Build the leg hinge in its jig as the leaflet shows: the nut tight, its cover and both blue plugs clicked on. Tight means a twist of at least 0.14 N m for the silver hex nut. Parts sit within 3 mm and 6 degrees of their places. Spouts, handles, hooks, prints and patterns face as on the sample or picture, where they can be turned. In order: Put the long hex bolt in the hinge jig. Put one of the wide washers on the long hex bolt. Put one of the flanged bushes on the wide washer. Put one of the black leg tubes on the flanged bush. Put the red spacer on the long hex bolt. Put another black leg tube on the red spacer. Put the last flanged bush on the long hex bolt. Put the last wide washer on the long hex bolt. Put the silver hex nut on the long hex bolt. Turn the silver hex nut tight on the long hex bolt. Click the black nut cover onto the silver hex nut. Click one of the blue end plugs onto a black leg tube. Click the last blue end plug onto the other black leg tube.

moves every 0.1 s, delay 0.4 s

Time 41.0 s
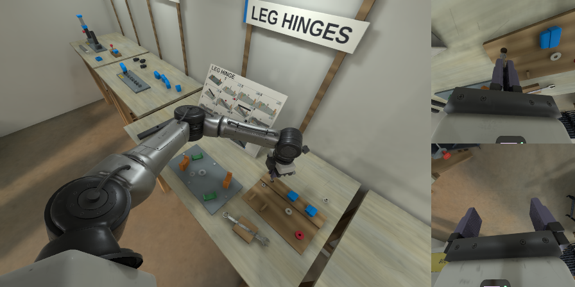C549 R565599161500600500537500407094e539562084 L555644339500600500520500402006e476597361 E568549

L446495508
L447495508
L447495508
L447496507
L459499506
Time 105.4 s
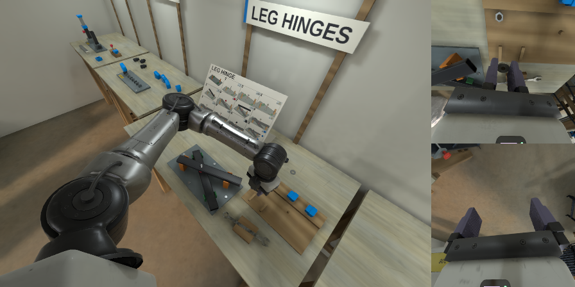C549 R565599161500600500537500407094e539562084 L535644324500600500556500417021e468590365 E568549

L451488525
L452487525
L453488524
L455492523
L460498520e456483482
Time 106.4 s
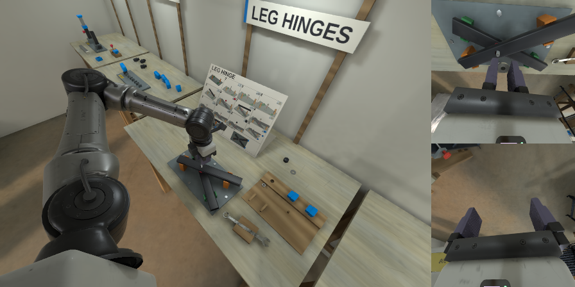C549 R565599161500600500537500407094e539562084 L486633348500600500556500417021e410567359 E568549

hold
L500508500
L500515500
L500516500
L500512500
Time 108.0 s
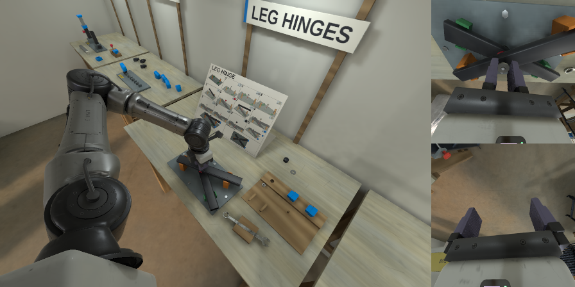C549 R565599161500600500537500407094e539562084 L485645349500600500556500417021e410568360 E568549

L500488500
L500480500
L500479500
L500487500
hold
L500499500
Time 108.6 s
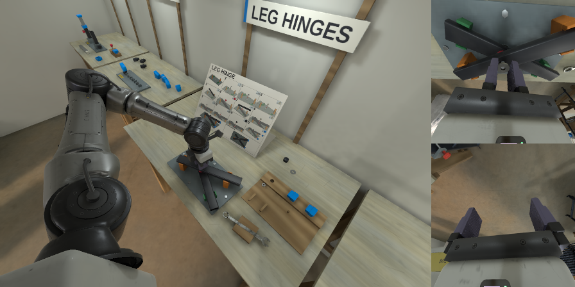C549 R565599161500600500537500407094e539562084 L485643349500600500556500417021e409568359 E568549

hold
hold
hold
L500507500
L500513501
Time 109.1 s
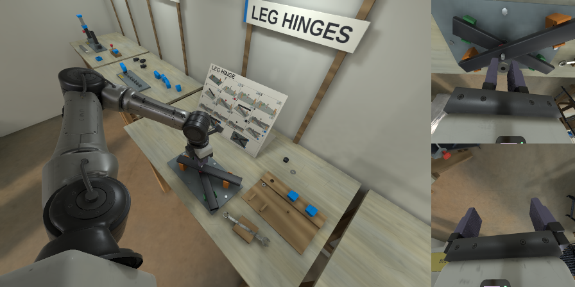C549 R565599161500600500537500407094e539562084 L485638349500600500556500417021e408566359 E568549

L500514501
L500511500
L500506499
hold
L500500500
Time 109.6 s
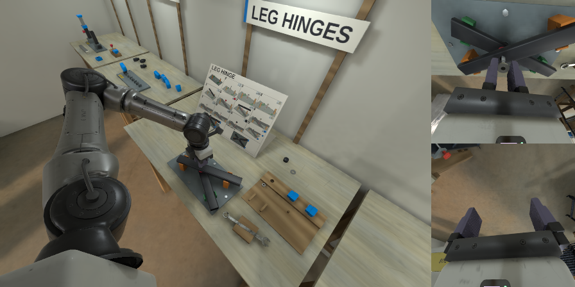C549 R565599161500600500537500407094e539562084 L485641349500600500556500417021e409567359 E568549

hold
L500501500
L500505500
L500509500
L500510500
L500508500
L500508500
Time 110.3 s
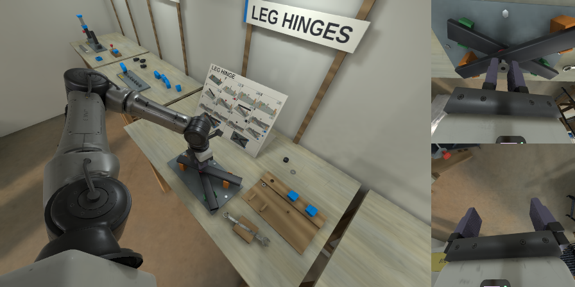C549 R565599161500600500537500407094e539562084 L485643349500600500556500417021e410567359 E568549

hold
hold
L500498500
L500488500
L500480500
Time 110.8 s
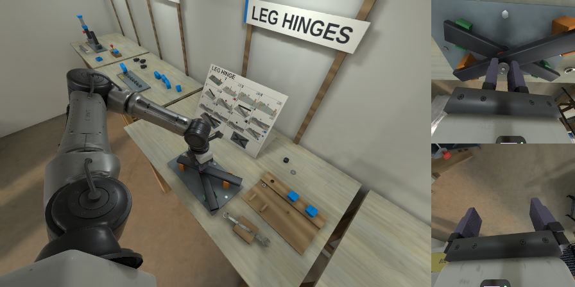C549 R565599161500600500537500407094e539562084 L485645349500600500556500417021e410568360 E568549

L499479501
L500487500
hold
hold
hold
L499507500
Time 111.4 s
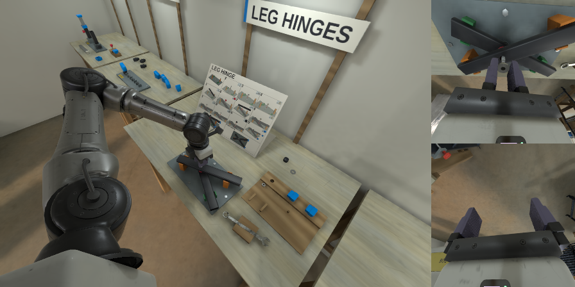C549 R565599161500600500537500407094e539562084 L485639349500600500556500417021e408566359 E568549

L500513500
L500513500
L500510500
L500506499
hold
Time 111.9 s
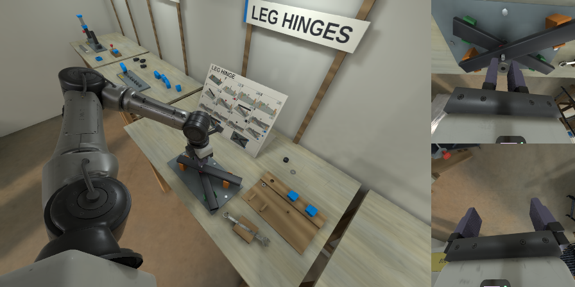C549 R565599161500600500537500407094e539562084 L485639349500600500556500417021e408566359 E568549

L500500500
hold
hold
L500505500
L500509501
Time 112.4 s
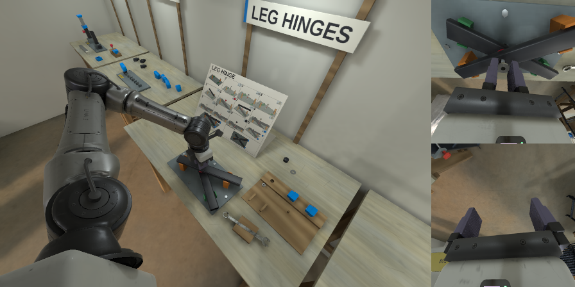C549 R565599161500600500537500407094e539562084 L485643349500600500556500417021e410567359 E568549

L500510501
L500509500
hold
L500502500
hold
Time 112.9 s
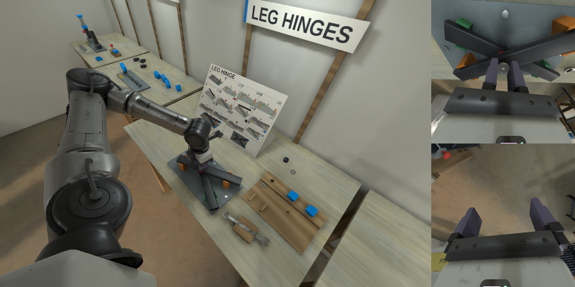C549 R565599161500600500537500407094e539562084 L485645349500600500556500417021e410568360 E568549

hold
L500500500
hold
hold
hold
L500500500500500500513
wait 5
L501496500
L504486500
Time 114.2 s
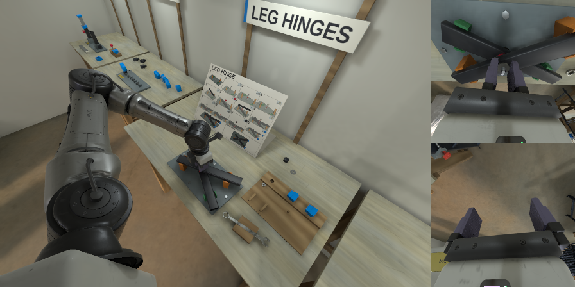C549 R565599161500600500537500407094e539562084 L485647349500600500556500417024e411568360 E568549

L514480501
L533482501
L550488501
L558497501
L558503501
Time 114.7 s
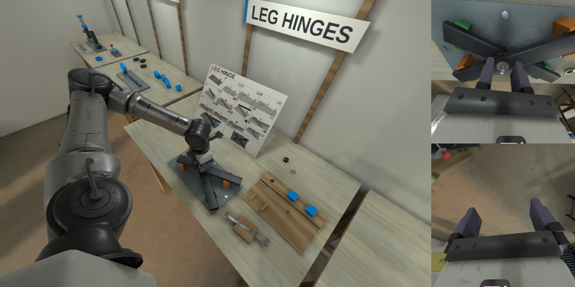C549 R565599161500600500537500407094e539562084 L486645349500600500556500417034e411568360 E568549

L558507502
L557508502
L558508502e555517501
L558508501e554513498
L558508501
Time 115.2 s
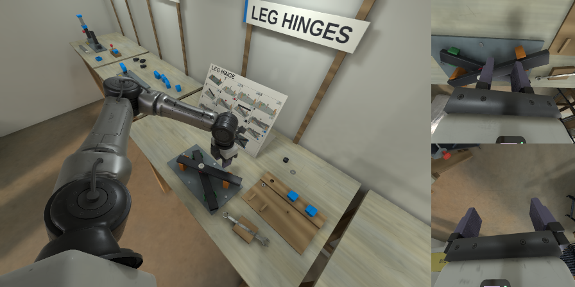C549 R565599161500600500537500407094e539562084 L510640350500600500556500417034e431578366 E568549

L557509502
L557508502
L558508502
L558509502
L556510502
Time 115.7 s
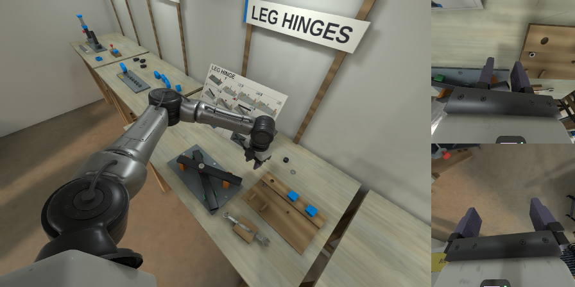C549 R565599161500600500537500407094e539562084 L541644351500600500556500417034e461587366 E568549

L553512502501499499500
L544514502e543503474
L527516502
L513513503
L503508502
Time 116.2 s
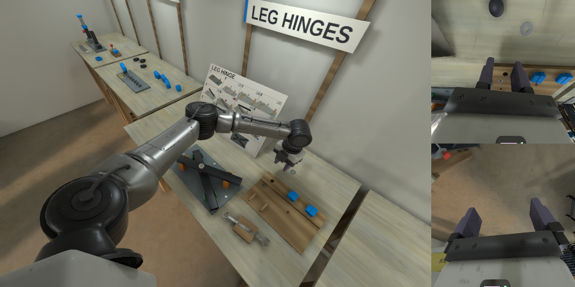C549 R565599161500600500537500407094e539562084 L571649351499600499556500417034e490594356 E568549

hold
hold
L500500501
L500504501
L500513500
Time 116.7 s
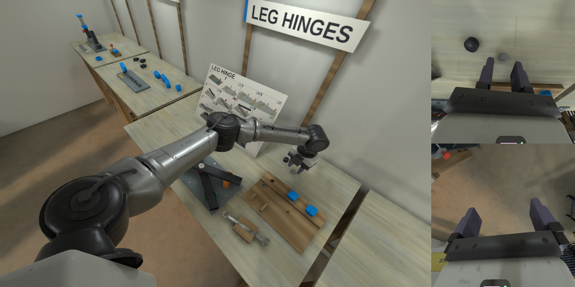C549 R565599161500600500537500407094e539562084 L584655352500600500557500418034e504595347 E568549

L499519500
L499518500
L500513500
hold
hold
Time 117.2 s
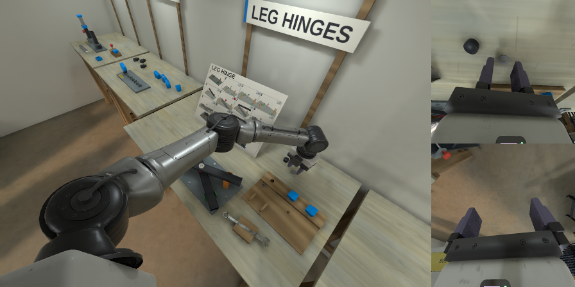C549 R565599161500600500537500407094e539562084 L584657352500600500557500418034e504596347 E568549

L500501500500500500466
hold
hold
hold
hold
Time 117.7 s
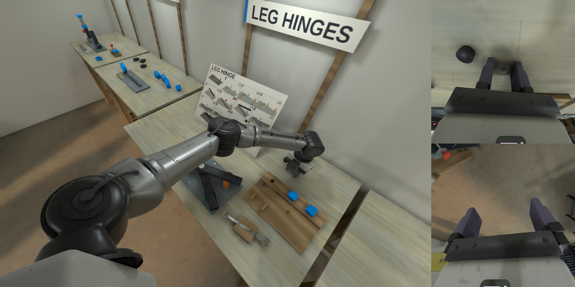C549 R565599161500600500537500407094e539562084 L584663352500600500557500418034e504599345 E568549

hold
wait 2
L493492499
L485483499
L469477500
L454478500
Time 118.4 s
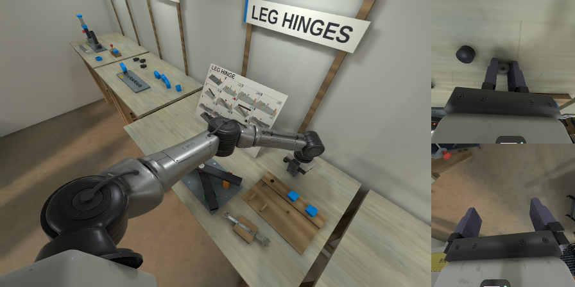C549 R565599161500600500537500407094e539562084 L584663352500600500557500418022e504599345 E568549

L445482499e447487530
L442485498
L443486498
L444486499
L443485499
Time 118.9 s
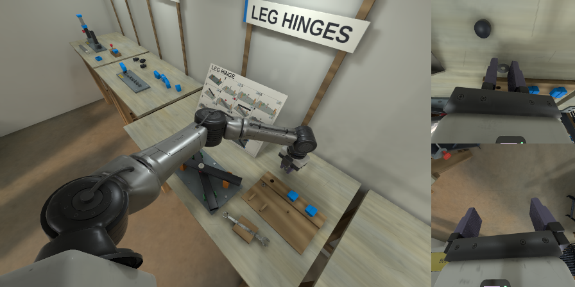C549 R565598161500600500537500407094e539562084 L572654352501600501557500418022e491596355 E568549

L443486499
L443487498
L443487498
L443486498
L443486499
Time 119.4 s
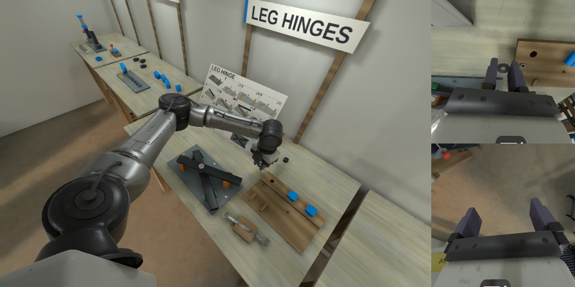C549 R565599161500600500537500407094e539562084 L542647351501600501557500418022e462589366 E568549

L442487499
L443488499
L445491499
L451495499e454476482
L467504499e471487487
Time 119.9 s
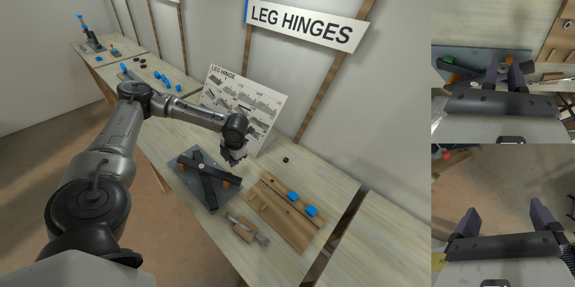C549 R565599161500600500537500407094e539562084 L512640350500600501557500418022e433579367 E568549

L485510499
L497509500
hold
hold
hold
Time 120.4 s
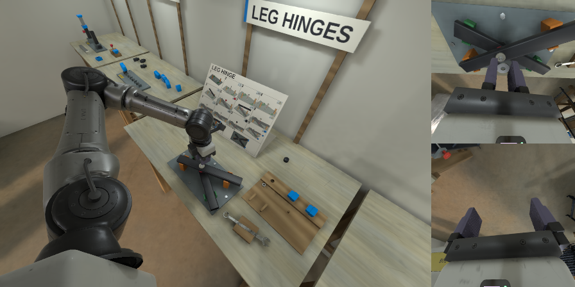C549 R565599161500600500537500407094e539562084 L486636349500600500557500418022e409566359 E568549

L500507500
L500515500
L500516500
L500512500
L499506500
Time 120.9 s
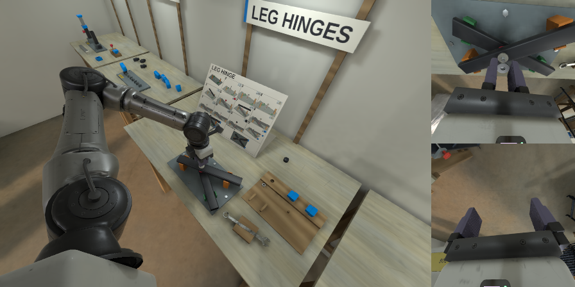C549 R565599161500600500537500407094e539562084 L485639349500600500557500418022e409566359 E568549

hold
L500500500
hold
hold
L500503500
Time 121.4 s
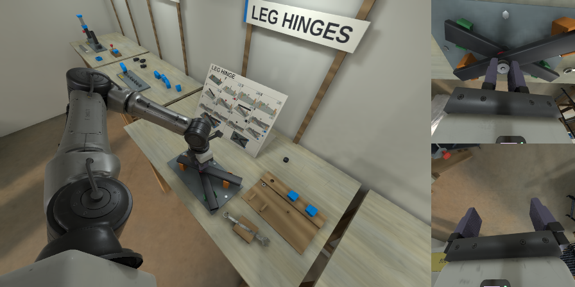C549 R565599161500600500537500407094e539562084 L485645349500600500557500418022e410567360 E568549

L500505500
L500504500
hold
hold
L500500500500500500511
hold
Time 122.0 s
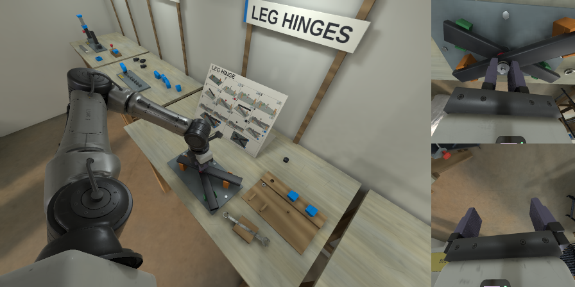C549 R565599161500600500537500407094e539562084 L485646349500600500557500418022e411568360 E568549

hold
hold
hold
hold
L500498500500500500489
L502491499
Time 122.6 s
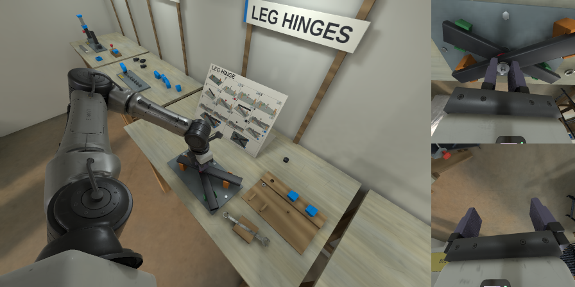C549 R565599161500600500537500407094e539562084 L485646349500600500557500418028e411568360 E568549

L508485498
L524486494500499500500
L540491489
L550498487500498500500
L552502486500498500500
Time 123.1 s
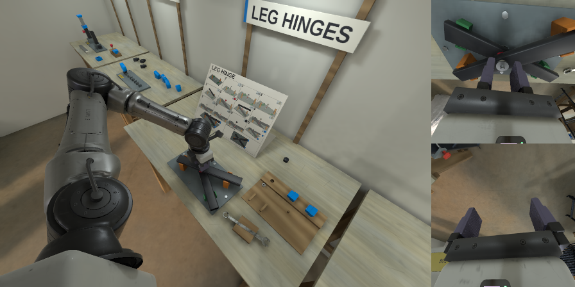C549 R565599161500600500537500407094e539562084 L486644349500600500557500418027e411567360 E568549

L550503486500498500500
L550503486500498500500e554521506
L551503486500498500500e554517503
L552503486500498499500
L550505486500498499500
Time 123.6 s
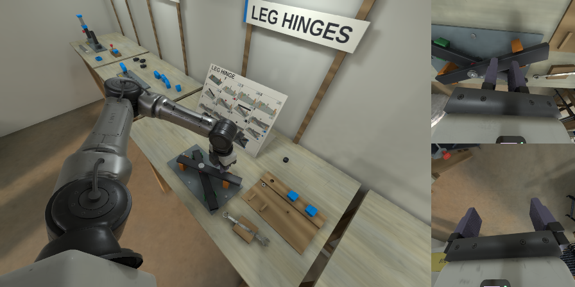C549 R565599161500600500537500407094e539562084 L508641343500600500559500419022e429577366 E568549

L548507487500498500500
L540515489500498500500
L531522492
L516524495
L505519498
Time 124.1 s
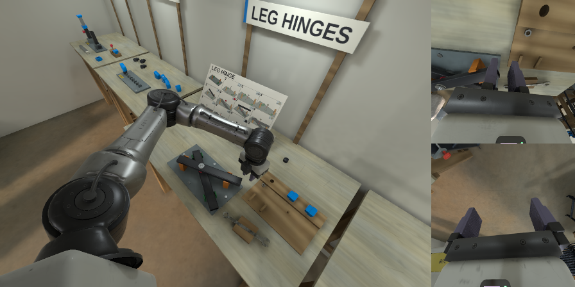C549 R565599161500600500537500407094e539562084 L535644336500600500562500422022e457587367 E568549

L500511500
hold
hold
hold
L499509500
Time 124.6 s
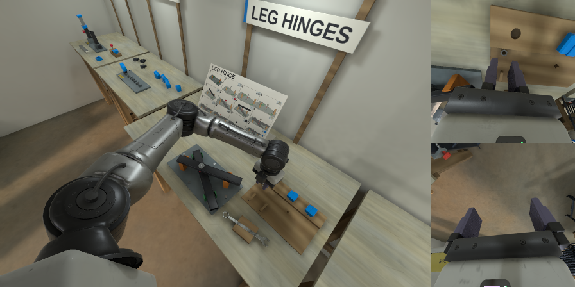C549 R565599161500600500537500407094e539562084 L546654333500600500563500422022e471595363 E568549

L499518500
L499519500
L500513499
L500506500
hold
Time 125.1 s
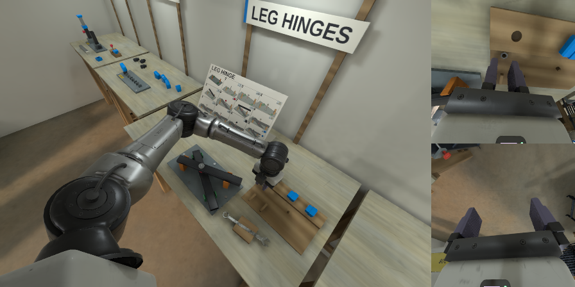C549 R565599161500600500537500407094e539562084 L546656333500600500563500422022e471596363 E568549

hold
L500500500500500500477
hold
hold
hold
hold
